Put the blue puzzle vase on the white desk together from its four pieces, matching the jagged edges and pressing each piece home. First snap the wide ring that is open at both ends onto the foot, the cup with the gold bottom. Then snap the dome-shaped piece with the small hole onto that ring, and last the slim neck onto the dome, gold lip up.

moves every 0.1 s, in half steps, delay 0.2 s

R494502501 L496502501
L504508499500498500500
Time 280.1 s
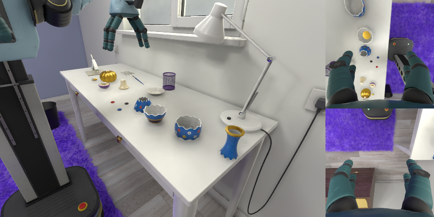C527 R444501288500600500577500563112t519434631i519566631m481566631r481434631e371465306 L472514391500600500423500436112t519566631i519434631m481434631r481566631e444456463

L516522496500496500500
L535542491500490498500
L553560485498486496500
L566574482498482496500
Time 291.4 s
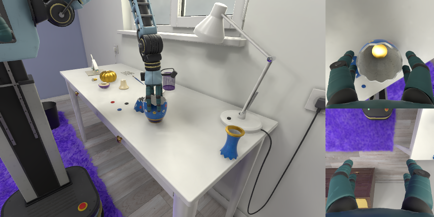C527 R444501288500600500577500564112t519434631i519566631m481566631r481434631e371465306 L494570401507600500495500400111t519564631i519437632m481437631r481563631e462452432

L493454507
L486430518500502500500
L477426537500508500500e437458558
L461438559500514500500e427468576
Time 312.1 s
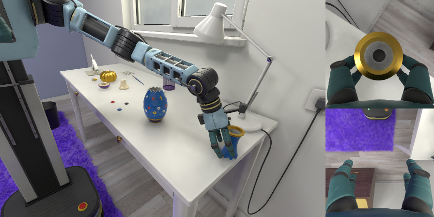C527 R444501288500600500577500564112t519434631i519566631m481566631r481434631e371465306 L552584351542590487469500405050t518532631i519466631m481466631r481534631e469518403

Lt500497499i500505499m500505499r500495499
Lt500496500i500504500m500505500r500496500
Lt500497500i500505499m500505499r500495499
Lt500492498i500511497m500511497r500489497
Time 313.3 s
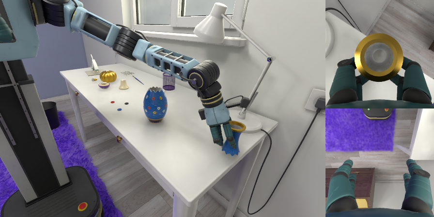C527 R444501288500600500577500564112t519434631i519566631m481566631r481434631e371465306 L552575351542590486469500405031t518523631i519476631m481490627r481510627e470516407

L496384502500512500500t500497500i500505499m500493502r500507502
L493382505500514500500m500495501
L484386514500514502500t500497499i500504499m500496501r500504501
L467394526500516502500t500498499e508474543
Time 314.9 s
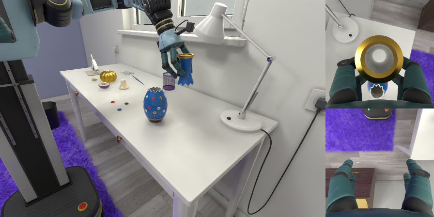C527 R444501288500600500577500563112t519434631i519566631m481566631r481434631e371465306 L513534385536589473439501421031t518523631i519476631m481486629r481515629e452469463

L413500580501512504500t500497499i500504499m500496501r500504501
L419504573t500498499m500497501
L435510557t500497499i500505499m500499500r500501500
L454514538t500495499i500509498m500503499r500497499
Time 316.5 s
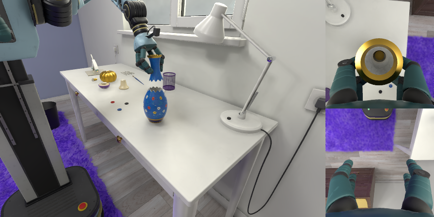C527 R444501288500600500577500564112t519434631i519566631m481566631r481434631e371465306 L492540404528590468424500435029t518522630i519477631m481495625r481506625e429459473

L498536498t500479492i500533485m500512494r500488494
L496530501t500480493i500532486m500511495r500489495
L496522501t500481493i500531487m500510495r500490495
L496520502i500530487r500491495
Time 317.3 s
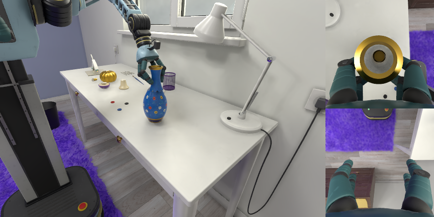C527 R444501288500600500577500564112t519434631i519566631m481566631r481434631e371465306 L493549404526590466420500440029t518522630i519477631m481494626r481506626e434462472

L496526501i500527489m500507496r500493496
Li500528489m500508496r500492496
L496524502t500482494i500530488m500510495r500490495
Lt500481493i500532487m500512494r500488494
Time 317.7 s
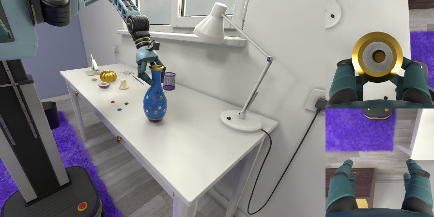C527 R443501288500600500577500564112t519434631i519566631m481566631r481434631e372465307 L493550404528590466420502440029t519521630i519476631m481494626r481506626e435462471

Lt500480493i500533486m500513493r500487493
hold
L496526502t500473488i500543477m500522485r500478485
L496530502t500471486i500545474m500524483r500476483
Li500546474
L496530502t499471486m500524482r500476483
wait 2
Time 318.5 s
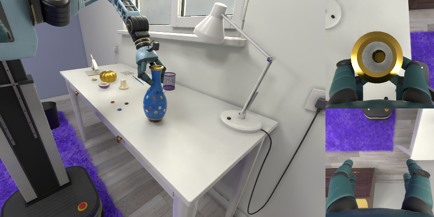C527 R443501288500600500577500564112t519434631i519566631m481566631r481434631e372465307 L493550404528589465420502440028t520520630i519476630m481495626r481505626e435462471

L496518502
L496508502
L496498502
L496488502
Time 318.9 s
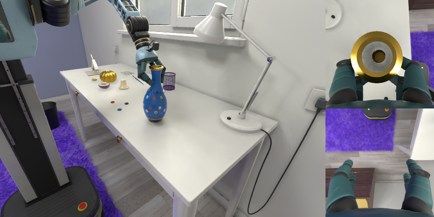C527 R443501288500600500577500564112t519434631i519566631m481566631r481434631e372465307 L493550404528590466420502440028t519520629i519476630m481495626r481505626e434461472

L496486502
L496484501
Lt500476490i500540480m500518489r500482489
Lt500482494i500532487m500510495r500490495
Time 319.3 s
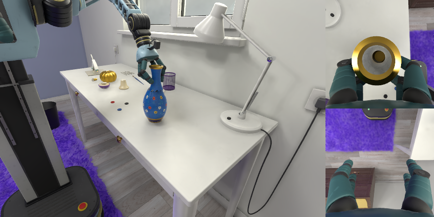C527 R444501288499600500577500564112t519434631i519566631m481566631r481434631e372465307 L493548404526591466420501440028t518520630i519476631m481495626r481505626e433461472

Lt500486496i500525491m500504498r500496498
hold
hold
hold
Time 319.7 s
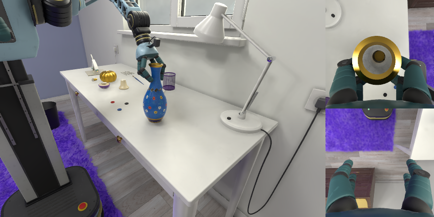C527 R444501288500600500577500564112t519434631i519566631m481566631r481434631e371465306 L492547404526591467420500440029t518521630i519476631m481494626r481506626e433461472

hold
L498494500
L498488500
L498486500
L496486501
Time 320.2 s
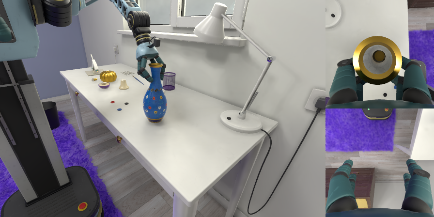C527 R444501288500600500577500564112t519434631i519566631m481566631r481434631e371465306 L493546404526591467420500440029t518521630i519476631m481494626r481506626e432461472

hold
hold
hold
hold
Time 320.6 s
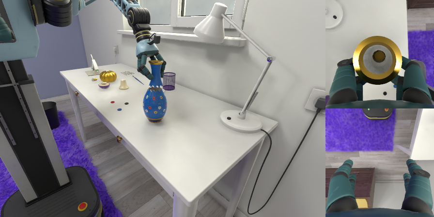C527 R444501288500600500577500564112t519434631i519566631m481566631r481434631e371465306 L493544404526591467420500440029t518521630i519476631m481494626r481506626e431460472

hold
L496502499500494500500e498504502
L494502499500486500500
L492502499502476500500
L490502499504468501500
L490502499506466501500t500483494i499527489m500508496r500493496
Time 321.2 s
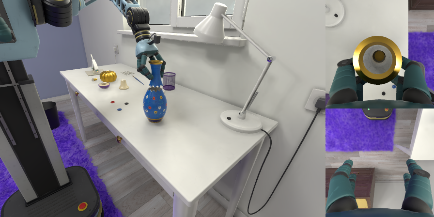C527 R444501288500600500577500564112t519434631i519566631m481566631r481434631e372465306 L492544404528591469425500434029t518521630i519476631m481494626r481506626e431460472

L490504499504468501500t500480493i499532487m500512494r500489494
L492504499504474499500t500477491i499536483m500515491r500485491
L492502499502482500500t500475489i499539480m500519488r500482488
Lt500476490i499538481m500517489r500483490
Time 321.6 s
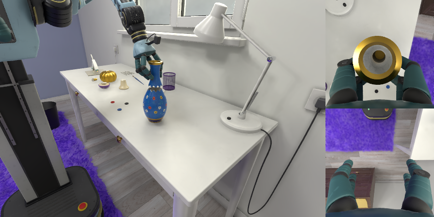C527 R444501288500600500577500564112t519434631i519566631m481566631r481434631e372465307 L491544404532592478439502420029t518521630i519476631m481495626r481506626e433457470

L496500501500496500500t500482494i499530488m500509495r500491496
Lt500486495i499525491m500504498r500496498
Li499525491
Li499525491
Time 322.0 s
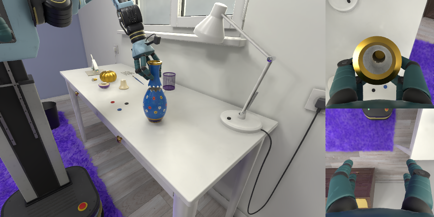C527 R444501288500600500577500564112t519434631i519566631m481566631r481434631e372465307 L491544404533592480443502418029t518521630i519476631m481494626r481506626e433457469

Lt500486496i499524492m500504498r500496498
L496508501t500488497i499521494m500501500r500499500
L496514501502500500500t500489497i499519494m500499500r500501500
L496518501t500490498i499517495m500498501r500502501
L496520501t500491498i498516496m500497501r500503501
L498520500i498515496m500497501r500503501
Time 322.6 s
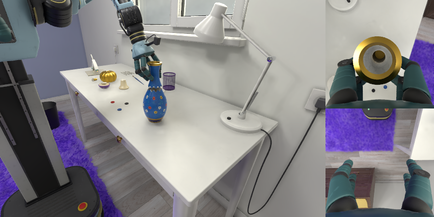C527 R444501288500600500577500564112t519434631i519566631m481566631r481434631e372465307 L491546404533592480443503418030t518521631i519476632m481493627r481507627e434457469

L496522499t500492497i498513496m500496501r500504501
L498522498t500492498i498513496r500504501
L496526501i498514496r500502501
L496530501t500491498i498519495m500503499r500497499
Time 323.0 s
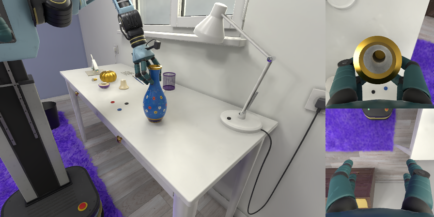C527 R444501288500600500577500564112t519434631i519566631m481566631r481434631e372465307 L491549404533592480443503418030t518521631i519475632m481490628r481510628e436458469

L498534500t500486496i500525492m500510496r500490496
Lt500484494i500529490m500514494r500486494
Lt500482493i500533487m500515492r500486493
L498526500t499481493i500535486m500516492r500489494
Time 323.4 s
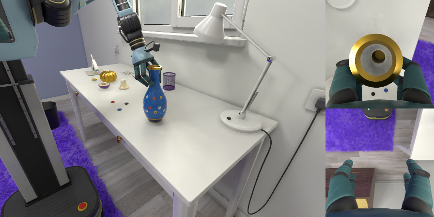C527 R443501288500600500577500564112t519434631i519566631m481566631r481434631e372465307 L491550404535591480443504418030t519521630i519474631m481491627r481507626e437459468

Li500534486m500515492r500492495
Lt499480492i500535485m500517491r500491494
Lt499476490i500540481m500521487r500486491
L498530500t499472487i500546474m500527482r500480486
L498532500t499471486i500547473m500528481r500480485
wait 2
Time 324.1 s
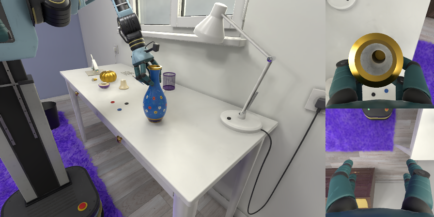C527 R443501288500600500577500564112t519434631i519566631m481566631r481434631e372466307 L491550404536591480443504418029t519521630i519475631m481491627r481502624e437459468

hold
L498520500
L498506498
L498496498
L496488499
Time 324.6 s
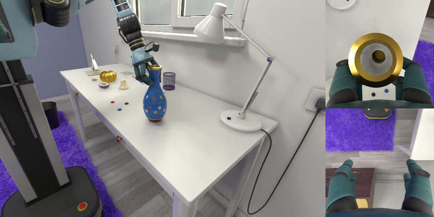C527 R443501288500600500577500563112t519434631i519566631m481566631r481434631e372466307 L491550404535591480443504418029t519520629i519475631m481491627r481501624e437458468

L496484501
L496484499
Lt500475490i500539481m500521487r500486492
L496496501t500478492i500535485m500517491r500490495
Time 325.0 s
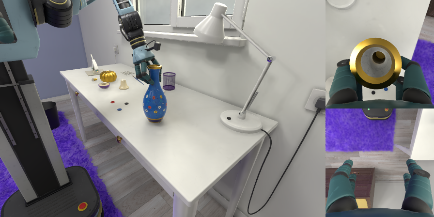C527 R444501288499600500577500564112t519434631i519566631m481566631r481434631e372465307 L491548404533592481443503418028t518520630i519476631m481492627r481502624e436457468

Lt500477491i500537482m500519489r500488493
Lt500474489i500541479m500523486r500484490
Lt500471486i500544474m500526482r500481486
Lt500470485i500546472m500527480r500479484
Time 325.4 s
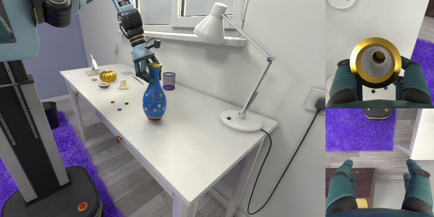C527 R444501288500600500577500564112t519434631i519566631m481566631r481434631e372465307 L491547404533592481443503418028t518521630i519476631m481492627r481502625e435457469

L496504497
L495510495502500500500r500480485
L495512493504500499500
L497512494
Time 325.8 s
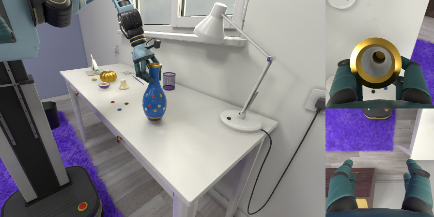C527 R444501288500600500577500564112t519434631i519566631m481566631r481434631e372465307 L491548404533592481443503418028t518520630i519476631m481492627r481502624e436457468

L496508497504500498500
L496504499
hold
hold
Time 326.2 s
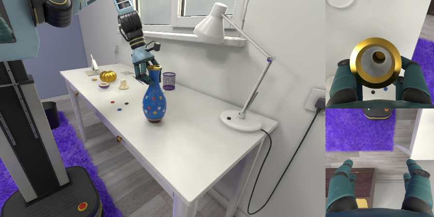C527 R444501288500600500577500564112t519434631i519566631m481566631r481434631e372465306 L491550403534593483443506418028t518520630i519476631m481493627r481502624e438458468

Lt500477490i499537482m500521487r500484490
Lt500492497i500514496m500508496r500494497
Lt500501500i500499500m500499500r500501500
Lt500503500i500497500m500497500r500503500
Lt500504500i500495500m500495500r500505500
Lt500517500i500484499m500478503r500526505
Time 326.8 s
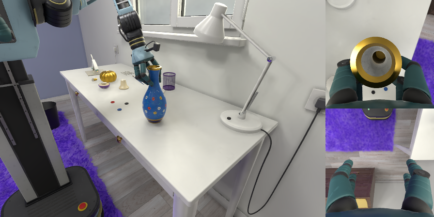C527 R444501288500600500577500564112t519434631i519566631m481566631r481434631e372465307 L490550403534593483443506418033t518523630i519474632m481490627r481504625e438458468

Lt500528500i500476499m500468504r500537506
Lt500519500i500483499m500470503r500534505
Lt500509500i500492500m500480501r500523502
Lm500490500
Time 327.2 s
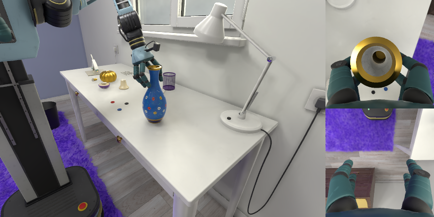C527 R444501288500600500577500564112t519434631i519566631m481566631r481434631e372465307 L490550403534593483443506418075t518546631i519455631m481464631r481534631e438458468

Lr500506500
hold
hold
L494488501m500499500
L491470505r500501500
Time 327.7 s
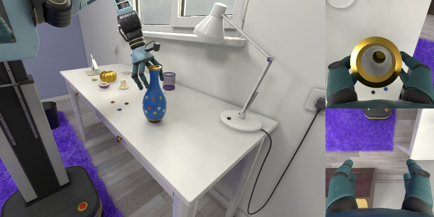C527 R444501288500600500577500564112t519434631i519566631m481566631r481434631e372465307 L490550403534593483443506418076t518547631i519454631m481455631r481545631e438458468

L485446508
L479428513
L479412513e431492525
L479406513e436520534
